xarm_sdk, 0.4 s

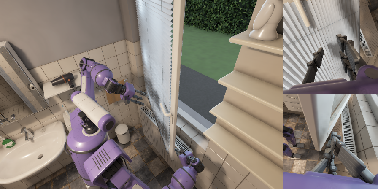R 499 -208 933, 8 76 -64, 99 -11 -1, 0. L 389 43 1424, 71 -16 -69, -62 32 -72, 46. Camera 39 -607 2064, 36 68 -64, 83 -54 -11
right.set_servo_cartesian([498.7, -207.5, 933.3, -179.5, -50.0, 83.4])
right.set_gripper_position(0)
left.set_servo_cartesian([389.2, 42.7, 1424.3, -133.7, 7.5, -109.6])
left.set_gripper_position(306)

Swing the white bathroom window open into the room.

right.set_servo_cartesian([459.6, -195.2, 933.3, -179.9, -49.5, 86.9])
right.set_gripper_position(3)
left.set_servo_cartesian([389.2, 144.9, 1416.1, -139.3, 12.2, -105.1])
